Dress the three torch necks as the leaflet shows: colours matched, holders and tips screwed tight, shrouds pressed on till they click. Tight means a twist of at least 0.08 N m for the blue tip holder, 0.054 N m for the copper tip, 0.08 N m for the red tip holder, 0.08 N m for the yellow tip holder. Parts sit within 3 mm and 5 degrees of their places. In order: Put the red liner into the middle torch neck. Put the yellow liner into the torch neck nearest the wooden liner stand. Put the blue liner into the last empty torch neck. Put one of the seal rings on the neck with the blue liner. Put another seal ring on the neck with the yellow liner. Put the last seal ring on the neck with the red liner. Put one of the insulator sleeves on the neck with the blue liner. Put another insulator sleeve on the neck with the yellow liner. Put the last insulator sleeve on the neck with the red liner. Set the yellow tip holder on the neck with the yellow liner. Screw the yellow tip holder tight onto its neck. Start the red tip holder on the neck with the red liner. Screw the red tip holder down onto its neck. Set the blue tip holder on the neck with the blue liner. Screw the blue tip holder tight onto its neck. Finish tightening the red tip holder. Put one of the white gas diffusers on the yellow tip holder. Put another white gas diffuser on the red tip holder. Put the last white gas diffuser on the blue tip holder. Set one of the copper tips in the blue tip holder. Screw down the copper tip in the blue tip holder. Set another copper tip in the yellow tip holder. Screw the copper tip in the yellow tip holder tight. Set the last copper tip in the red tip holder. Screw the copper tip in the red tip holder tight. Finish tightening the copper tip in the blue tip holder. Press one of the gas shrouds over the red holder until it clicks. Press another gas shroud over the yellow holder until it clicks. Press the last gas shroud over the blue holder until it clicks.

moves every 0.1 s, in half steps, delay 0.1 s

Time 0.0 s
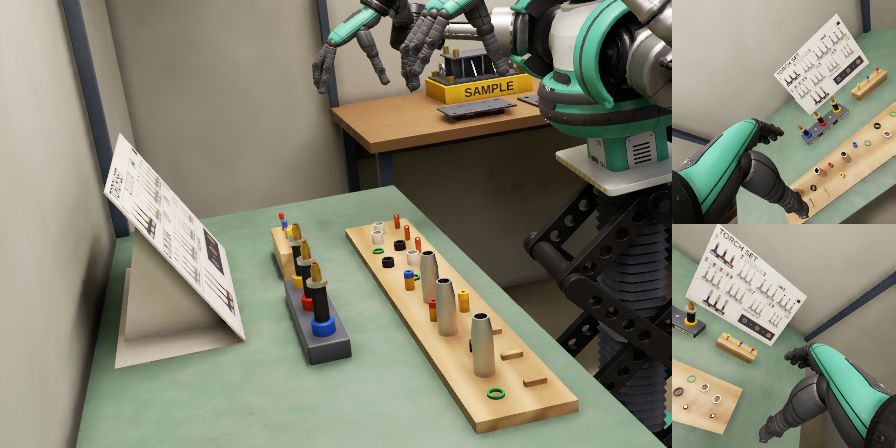C519 R499561622500600500400500492096t515488623i521606624m504606625r487607622l472604602e535548701 L533543509500600500600500509096t515512623i521394624m504394625r487393622l472396602e614556492

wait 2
Ri501500500r500489501l500498501
Ri502500500m501500500r500458494l502476507
Rm502500500r502437467l506446496
Rm502500500r503449447l507439468
Ri501500500r502476456l505461455
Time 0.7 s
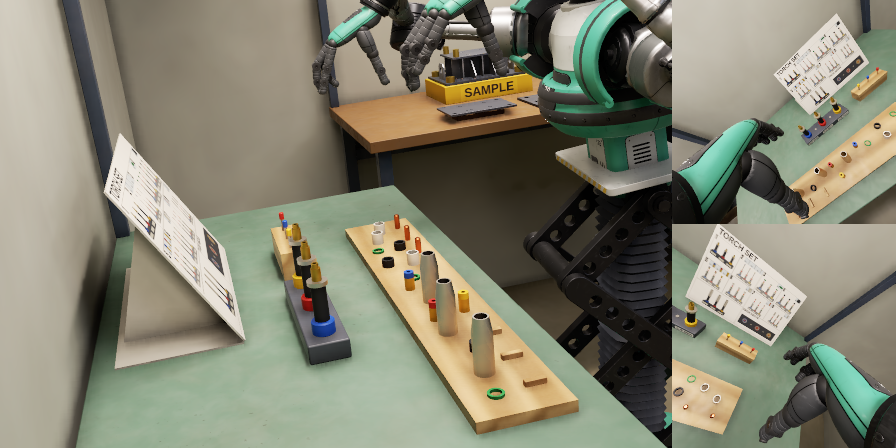C519 R499561622500600500400500492096t515488623i523605624m505606625r488563614l474578609e535548701 L533543509500600500600500509096t515512623i521394624m504394625r487393622l472396602e614556492

Rr501496479l501489465
Rl500501483
Ri500498501r500501495
R500500500500498500500t500506501i500491501m500494500l501500497
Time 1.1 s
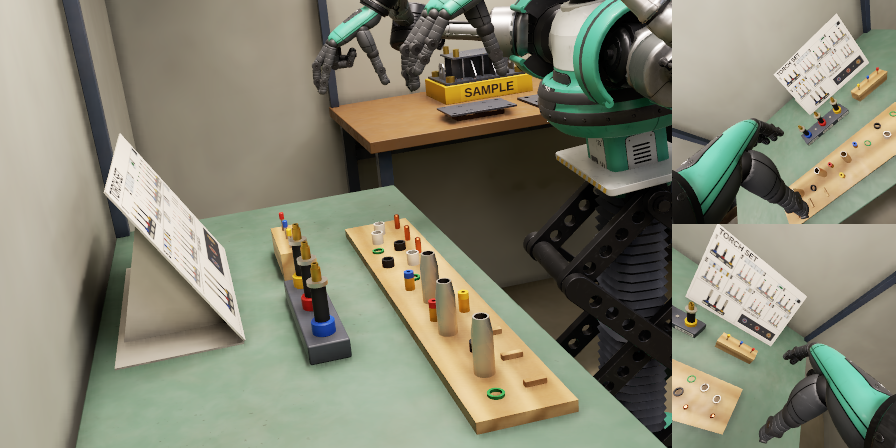C519 R499561622500600500400500492096t515488623i524605624m506606625r490539570l478539563e535548701 L533543509500600500600500509096t515512623i521394624m504394625r487393622l472396602e614556492

R500500500500494500500t500511501i500486501m500488500e503494508
R500498500500492500500t500511501i500488500m500488500e505492510
Rt500512500i500490499m500488500e503494508
Rt500513500i500489500m500488500
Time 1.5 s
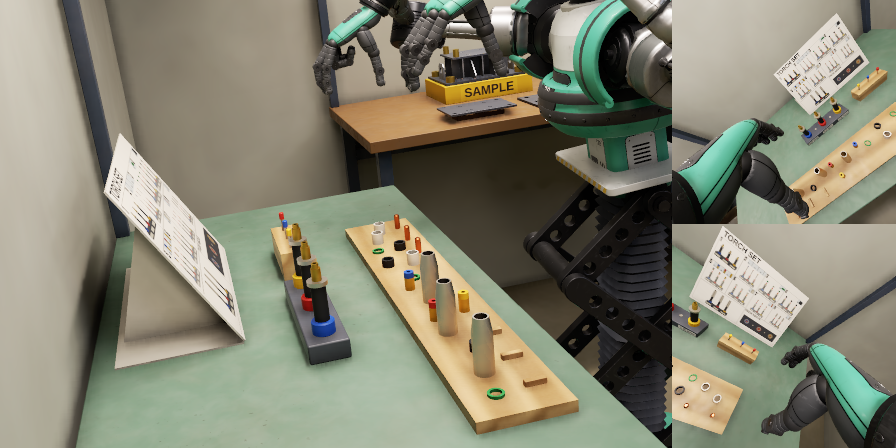C519 R499561622500600501401500488081t515498624i524592626m506596625r490540566l479539560e536547702 L533543509500600500600500509096t515512623i521394624m504394625r487393622l472396602e614556492

Rt500513500i500488500m500488500
Rt500513500i500487500m500488500
Rt500511500i500488500m500488500
Rt500510500i500488500m500488500
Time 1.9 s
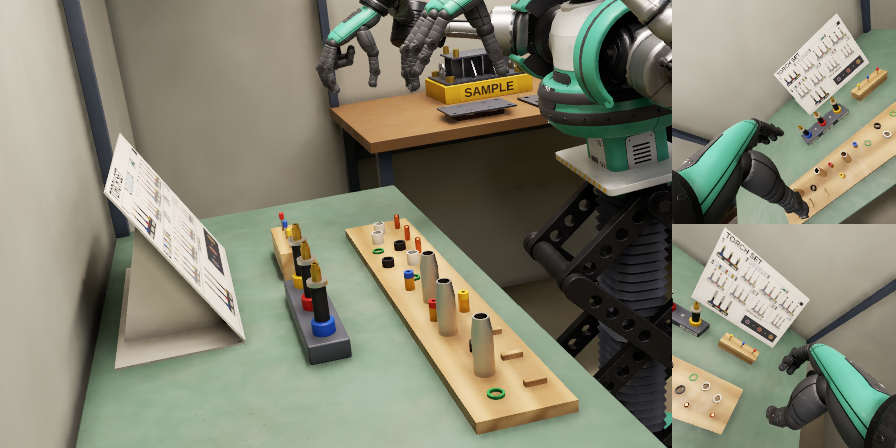C519 R499561622500600500401500488052t515513624i524578625m506581625r490540566l479539560e536547703 L533543509500600500600500509096t515512623i521394624m504394625r487393622l472396602e614556492

R502500501t500509500i500488500m500488500
Rt500509500i500495500m500488500
Rt500510500i500495500m500495500 B500505501
Rt500503500m500496500 B499513504
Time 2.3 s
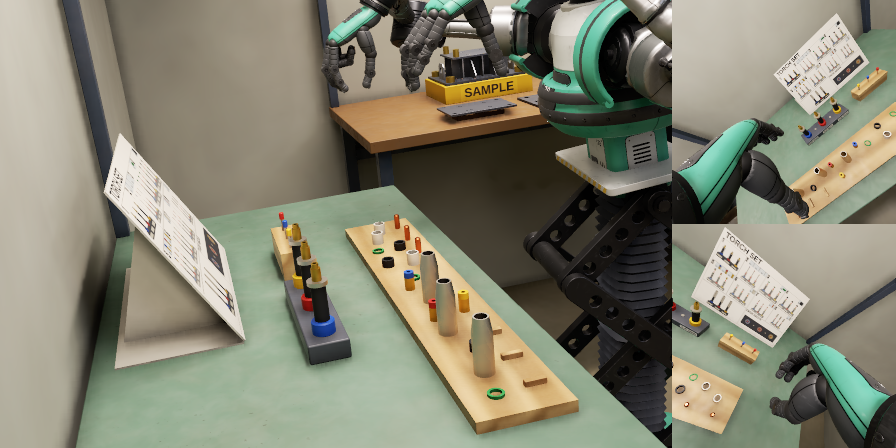C519 R499561622500600500401500488026t515524624i524564625m506566626r490540566l479539560e536547703 L533543509500600500600500509096t515512623i521394624m504394625r487393622l472396602e614556492

Rt500504500 B498522506
Rt500502499i500498499m500497499l500500499 B497530508
Rt501508498i499496499m500495498r500500498l500500498 B497538510
Rt500501500i500499500m500499500r500499500l500500499 B496543512
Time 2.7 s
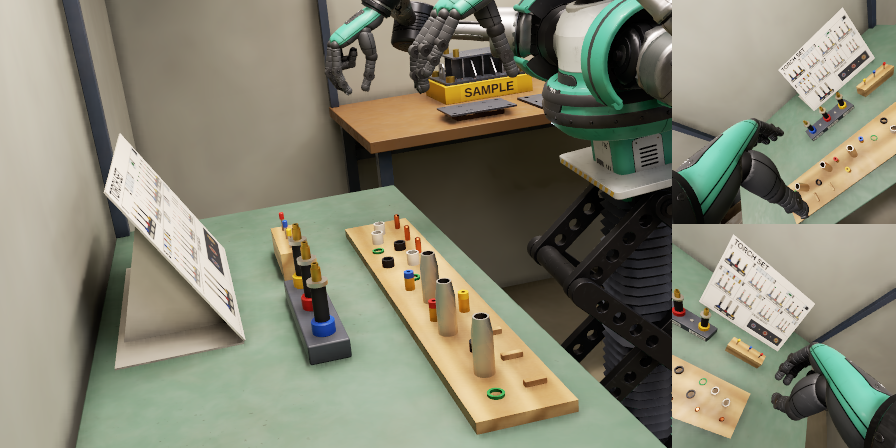C519 R500561613500600500401500486017t515530624i524561625m506562625r490540566l479539560e536547693 L536543500500600499599500510096t515512623i521394624m504394625r487393622l472396602e617556484

Rt500504500i500498500m500498500r500500499 B496548513
Rt500507498i500497499m500497499r500500497l500500498 B495551513
Rt500499500i500502500m500502500r500500501l500500501 B495553514
B495552514
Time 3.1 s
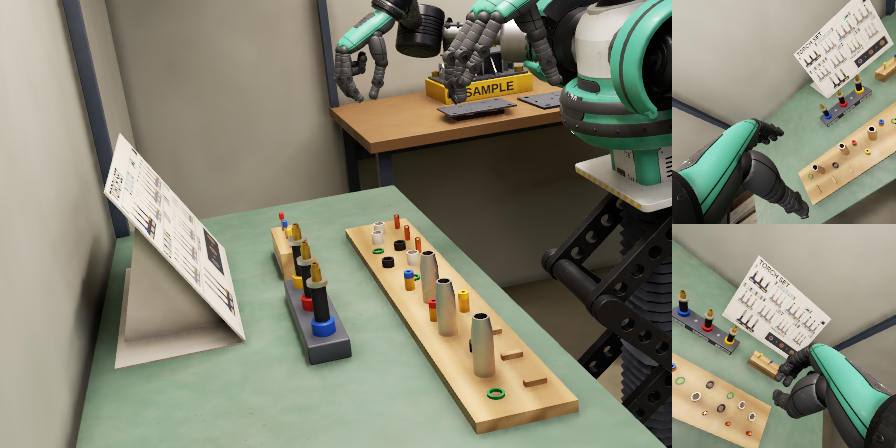C519 R504561589500600500401500483008t515535623i523558625m506559625r490540564l479539558e537547671 L544543478500600500599500514096t515512623i521394624m504394625r487393622l472396602e626556465

Rr500500502 B495551514
B495548513
Rt500499501 B496543512
B497537510
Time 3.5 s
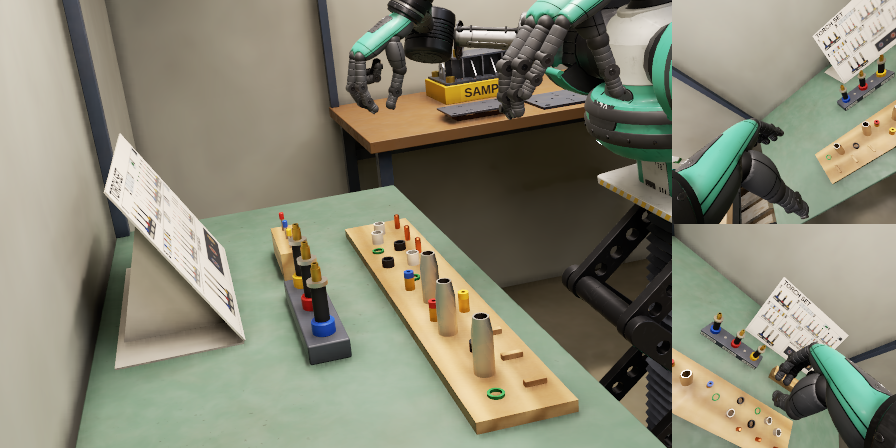C519 R510561563500600501402500479014t515532624i523561625m506562625r490540566l478539560e539547646 L555544453500600500598500518096t515512623i521394624m504394625r487393622l472396602e636556444

B498530508
R498500506 B498522506
B499513504
hold
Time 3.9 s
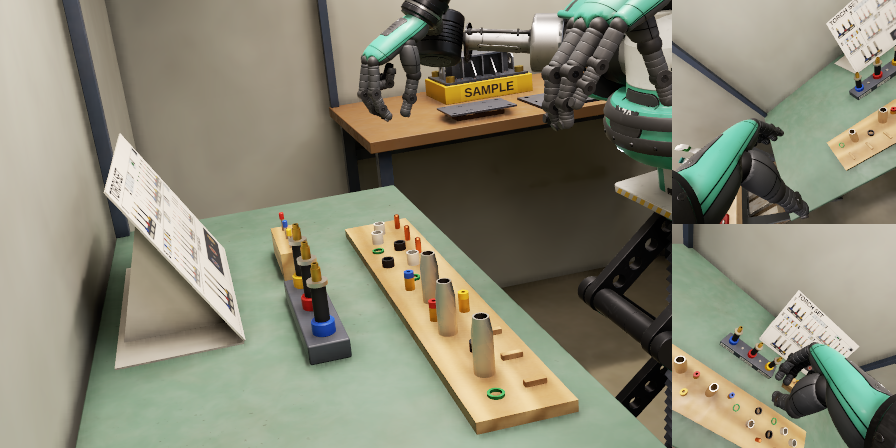C519 R514561547500600501403500476015t515532625i523562625m506562625r490540566l478539560e541547631 L561544438500600500598500520096t515512623i521394624m504394625r487393622l472396602e643556432

hold
hold
hold
hold
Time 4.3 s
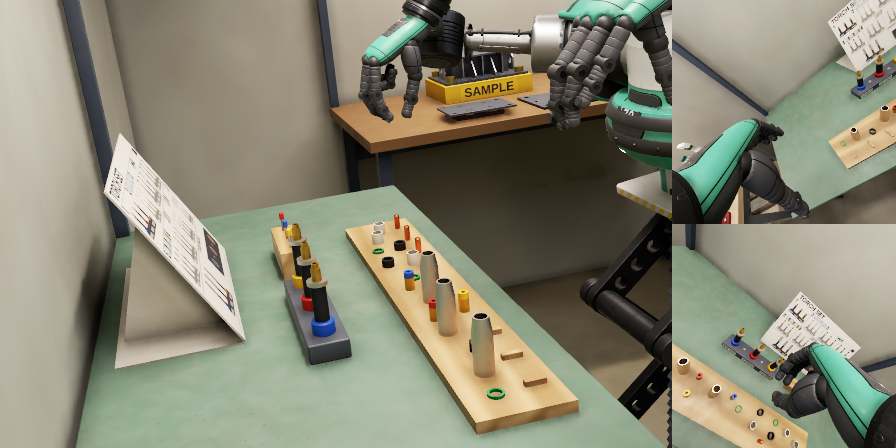C519 R514561546500600500403500476015t515532625i523562625m506562625r490540566l478539560e541547630 L561543438500600500598500521096t515512623i521394624m504394625r487393622l472396602e643556431

hold
L500500500
L497502503
L491506501502502501500
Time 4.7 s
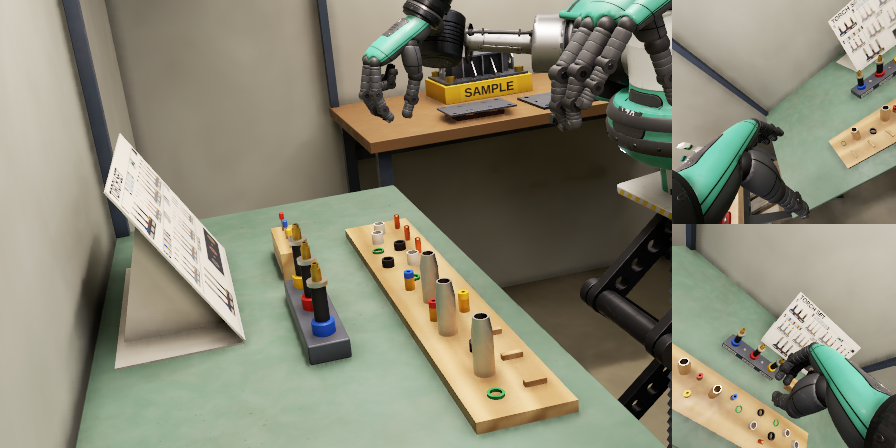C519 R514561546500600500403500476015t515532625i523562625m506562625r490540566l478539560e541547630 L562543437500600500598500521096t515512623i521394624m504394625r487393622l472396602e643556430

L487512499504504501500
Re500500500 L483518500504506500500e492512499
L478522500504508500500e485512499
L473524505504510501500e485516499
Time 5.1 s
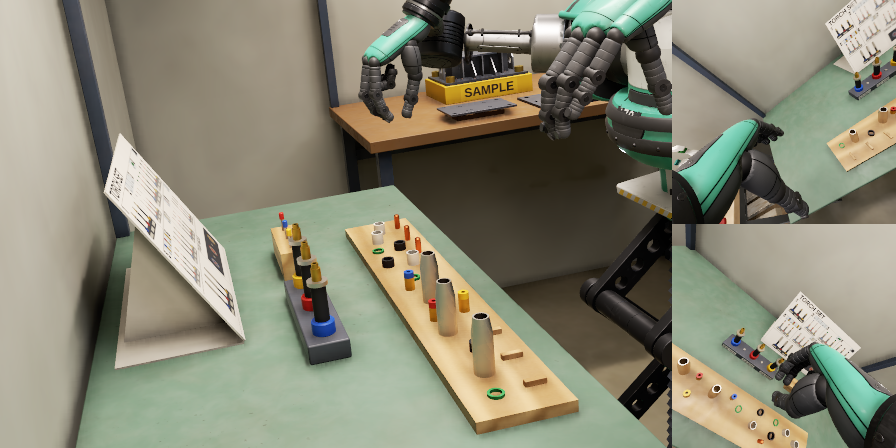C519 R514561546500600500403500476015t515532625i523562625m506562625r490540566l478539560e541547630 L559546438500600502598500518096t515512623i521394624m504394625r487393622l472396602e643557430

L467530509506510502500e487514499
L462532511506512502500e481516499
L458534514506514502500e477516500
L454536519506516502500e477516500
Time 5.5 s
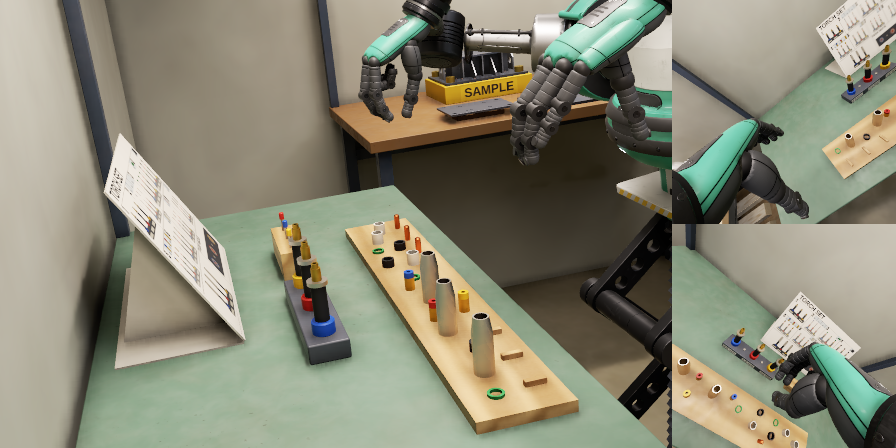C519 R514561546500600500403500476015t515532625i523562625m506562625r490540566l478539560e541547630 L552552439499600506599500511096t515512623i521394624m504394625r487393622l472396602e640559430

L453536523504516501500e472514500
L449538528504516501500e468516501
L447534533503518503500e468508501
L448534536501518503500e470504501
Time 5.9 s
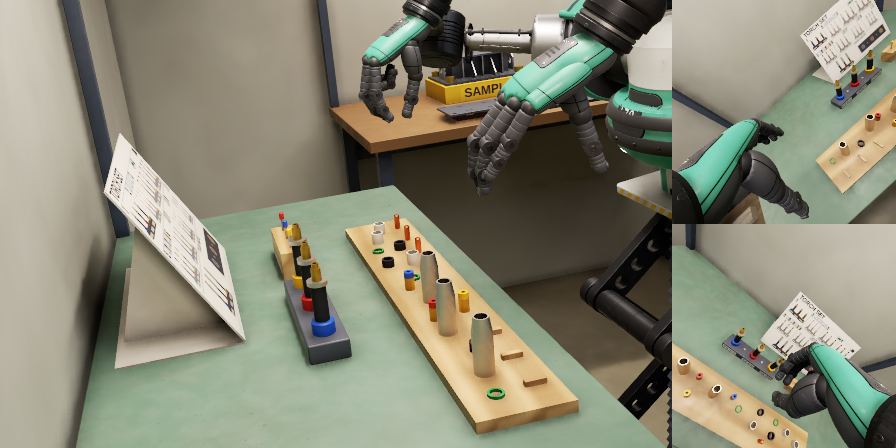C519 R514561546500600500403500476015t515532625i523562625m506562625r490540566l478539560e541547630 L543560444500600509600500499096t515512623i521394624m504394625r487393622l472396602e633562430

L452534537499518502500e470498501
L454530538497518501500e471494502
L456530537497516501500e471490502
L459526534495516502500e473488503
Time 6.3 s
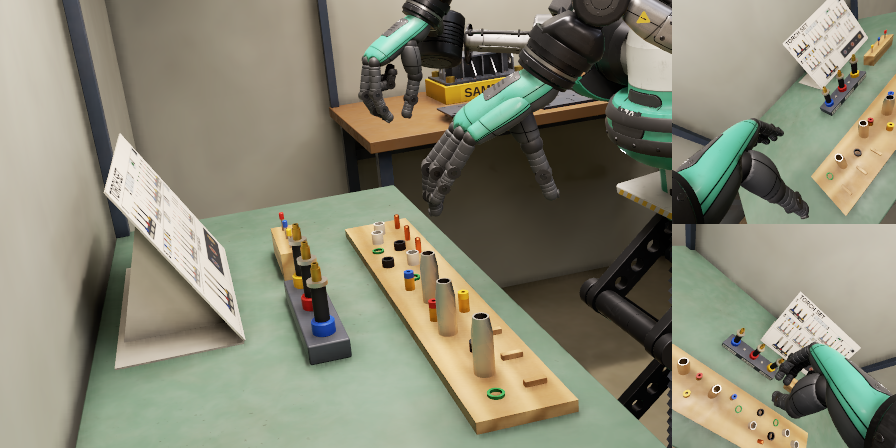C519 R514561546500600500403500476015t515532625i523562625m506562625r490540566l478539560e541547630 L532567451500600509599501486096t515512623i521394624m504394625r487393622l472396602e626563431

L465526532495514502500e478488502
L470520529495512502500e482488502
L476518525493510502500e480488503
L480516520493510502500e484488503
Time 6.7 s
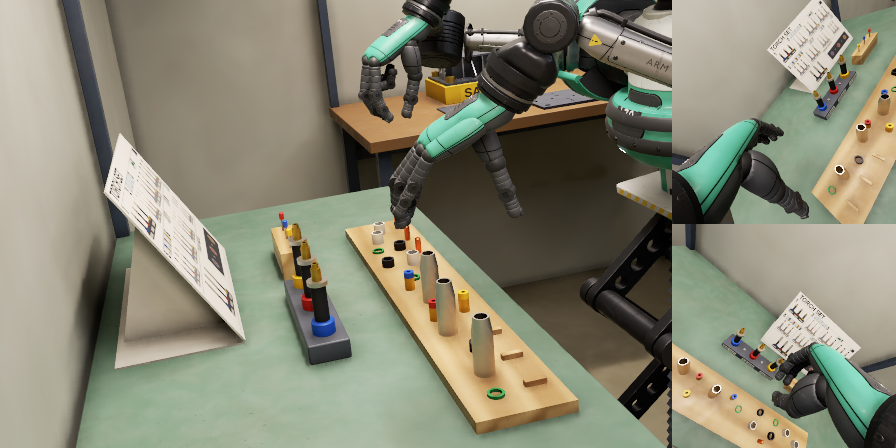C519 R514561546500600500403500476015t515532625i523562625m506562625r490540566l478539560e541547630 L524572458500600505597501475096t515512623i521394624m504394625r487393622l472396602e621560431

L482512514495508502500e489488502
L488510510496506500500e489490502
L493506508e493494502
L496502505
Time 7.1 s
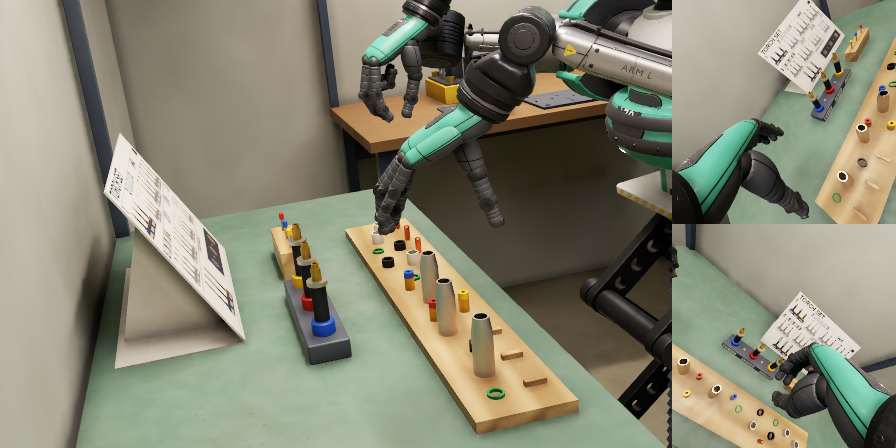C519 R514561546500600500403500476015t515532625i523562625m506562625r490540566l478539560e541547630 L520575461500600501595500470096t515512623i521394624m504394625r487393622l472396602e618558432

hold
hold
L500500500
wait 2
R501500498499500497500
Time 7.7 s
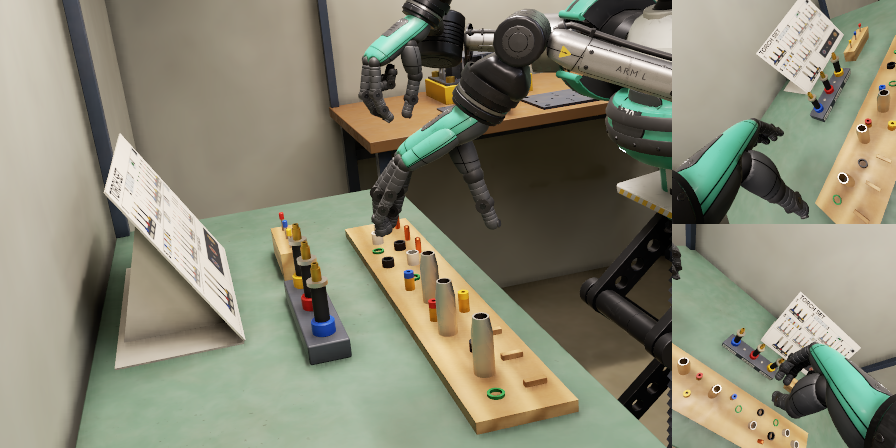C519 R514561546500600500403500476015t515532625i523562625m506562625r490540566l478539560e541547630 L519576462500600500595500469096t515512623i521394624m504394625r487393622l472396602e617558432

R505504493496500494500
R508510486491500490500e499506502
R512516481485500484500e500506504
R516520474479502475500e500508504
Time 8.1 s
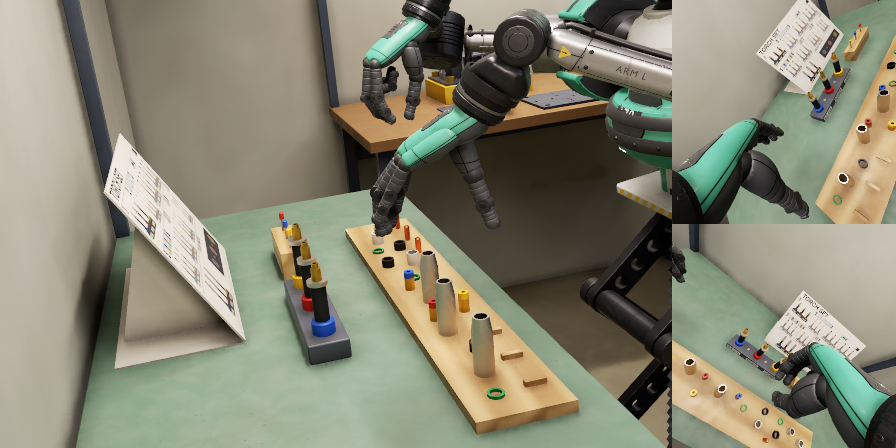C519 R515562544504600497403503476015t515532625i523562625m506562625r490540566l478539560e541548630 L519576462500600500595500469096t515512623i521394624m504394625r487393622l472396602e617558432

R521520467475504469500e499512502
R527520461471504463500e500518506
R531518456465508457500e501518509
R533510453462512449500e501518509
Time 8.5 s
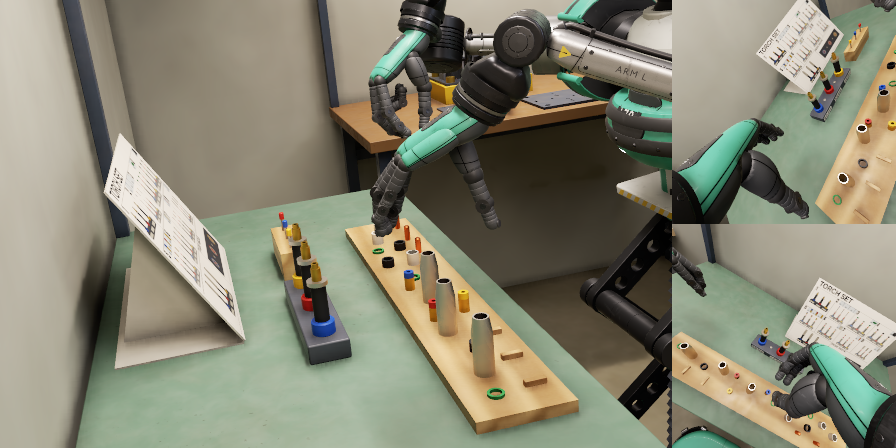C519 R520567537524595480405519476015t515532625i523562625m506562625r490540566l478539560e541550631 L519576462500600500595500469096t515512623i521394624m504394625r487393622l472396602e617558432

R534502449458516441500e500522504
R533490446455520432500e502524507
R527476446452526424500e503524510
R515464450451532415500e504528512
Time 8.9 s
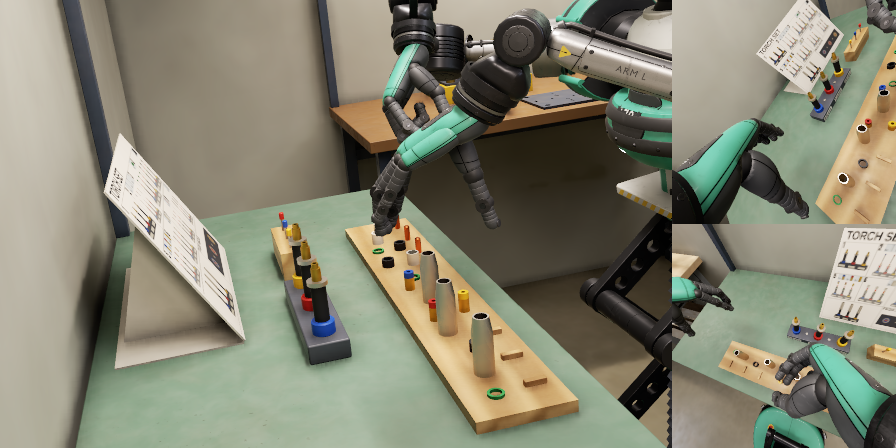C519 R528566525555568451417550476015t515532625i523562625m506562625r490540566l478539560e541554632 L519576462500600500595500469096t515512623i521394624m504394625r487393622l472396602e617558432

R498452454452536407500e504530512
R474440462451542398500e505532510
R446436473452546390500e506534513
R415436487452550384500e508532514
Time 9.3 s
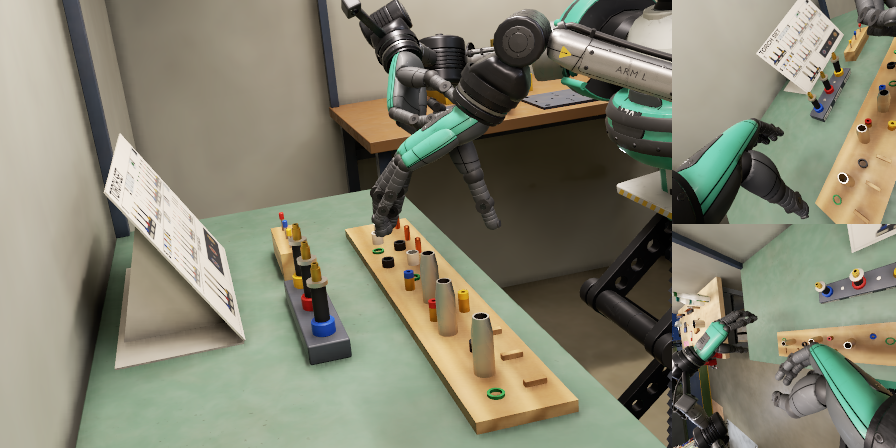C519 R529555514562504422455584469015t515532625i523562625m506562625r490540566l478539560e542560634 L519576462500600500595500469096t515512623i521394624m504394625r487393622l472396602e617558432

R383450503455552376500e508534514
R357468521455554370500e510536512
R334498542455556365500e510538512
R320532564454558363500e513536516
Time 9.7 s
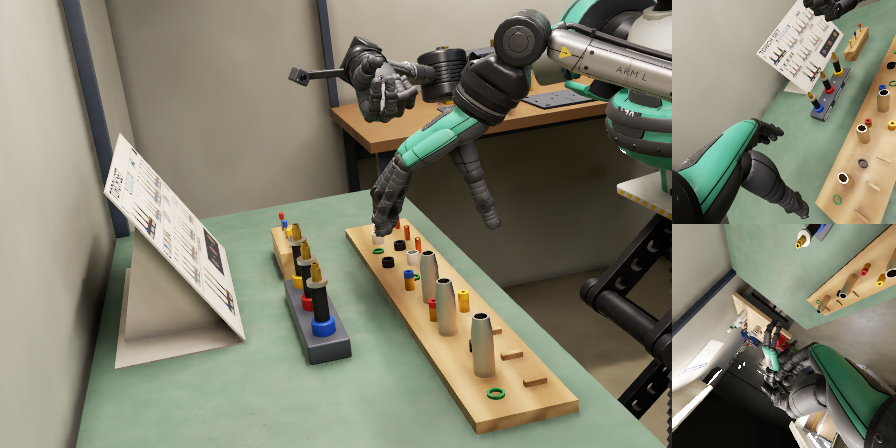C519 R504542513504444417517582445015t515532625i523562625m506562625r490540566l478539560e543566636 L519576462500600500595500469096t515512623i521394624m504394625r487393622l472396602e617558432

R314572584452558360500e512536513
R323598600450558361500e513532511
R346610608448556367500
R372600608444556376500
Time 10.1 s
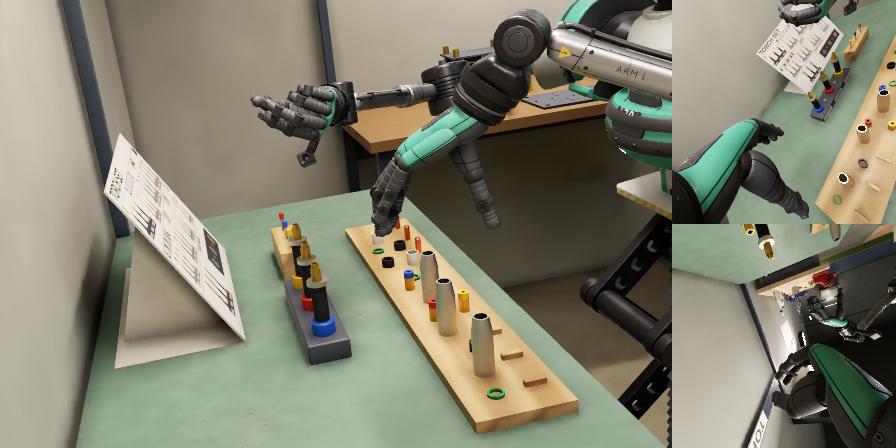C519 R463554531421461452542522412015t515532625i523562625m506562625r490540566l478539560e545573639 L519576462500600500595500469096t515512623i521394624m504394625r487393622l472396602e617558432

R399576599442552386500
R425552581440546394500e495498490
R448536564439542400500e493498485
R471530549442538405500e491496484
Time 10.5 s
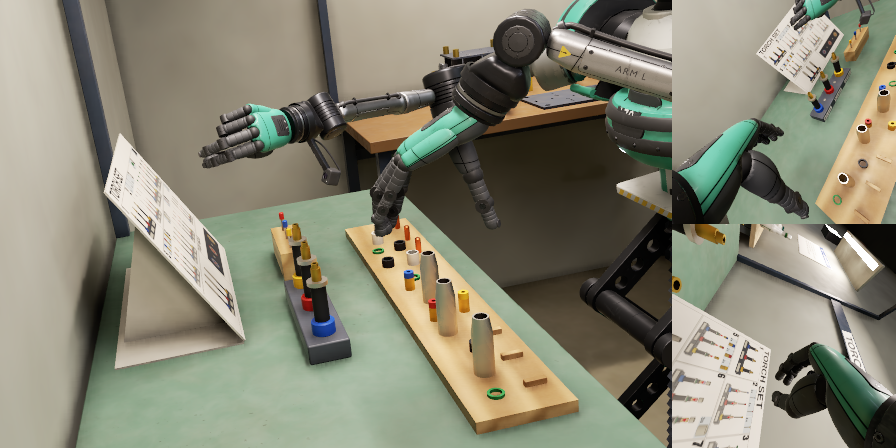C519 R440573552405528489500462408015t515532625i523562625m506562625r490540566l478539560e546574638 L519576462500600500595500469096t515512623i521394624m504394625r487393622l472396602e617558432

R488524549447534409500e490492486
R500518556459530416500e495490492
R511512568477524429500e497486501
R516506581495518445500e499486508
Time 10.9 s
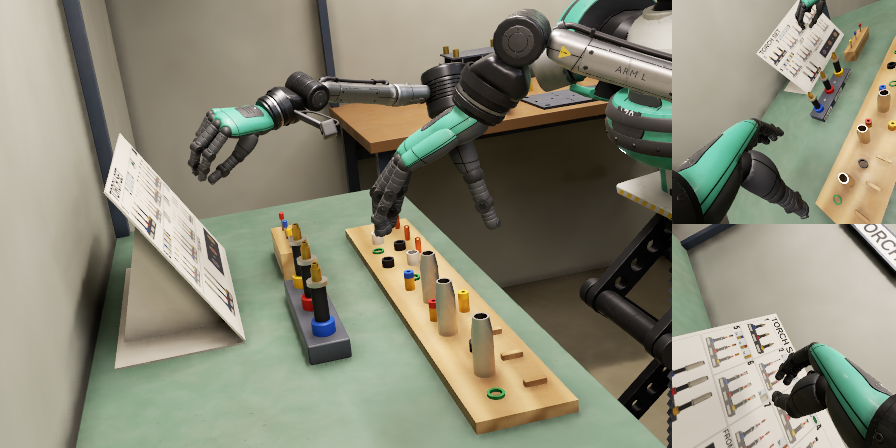C519 R437581564438578489447448433015t515532625i523562625m506562625r490540566l478539560e544573636 L519576462500600500595500469096t515512623i521394624m504394625r487393622l472396602e617558432

R519502591506512455500e502488511
R524500590510506461500e502488511
R529498586511502466500e503490514
R532494579509500469500e503488514
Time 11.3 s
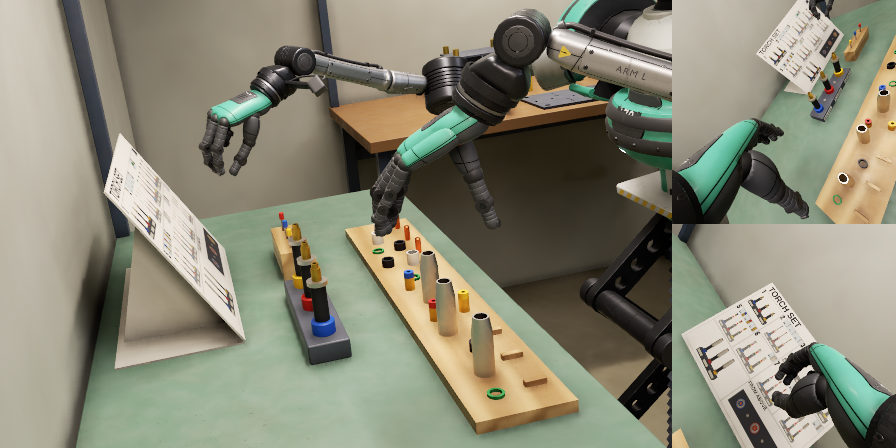C519 R443583581468595493426471439015t515532625i523562625m506562625r490540566l478539560e545571638 L519576462500600500595500469096t515512623i521394624m504394625r487393622l472396602e617558432

R534492568508496473500e504490512
R535492560507494477500e503492510
R532494551506494479500e503494508
R529492541504496482500e502492507
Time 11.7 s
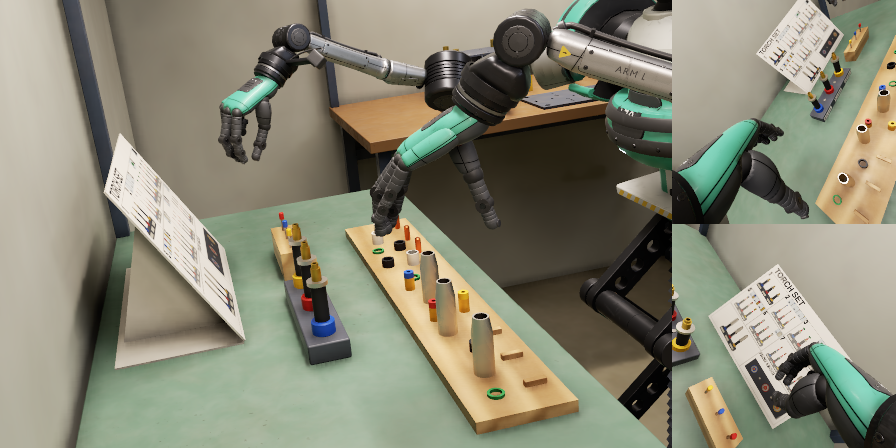C519 R451582596488599498424489436015t515532625i523562625m506562625r490540566l478539560e546569641 L519576462500600500595500469096t515512623i521394624m504394625r487393622l472396602e617558432

R524492533503496486500e502494505
R519494524502496490500e501496503
R513496516501496492500
R510498508
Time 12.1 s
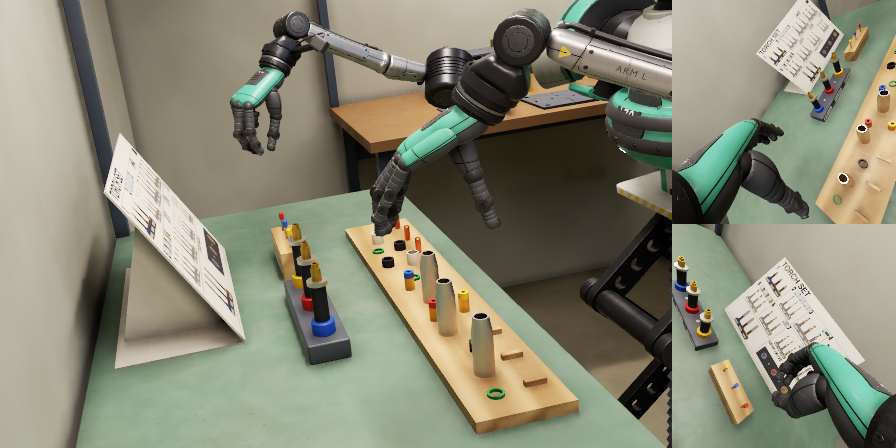C519 R456581604498600499425498434015t515532625i523562625m506562625r490540566l478539560e546568643 L519576462500600500595500469096t515512623i521394624m504394625r487393622l472396602e617558432

R503498503
hold
hold
R500502500
R502514501
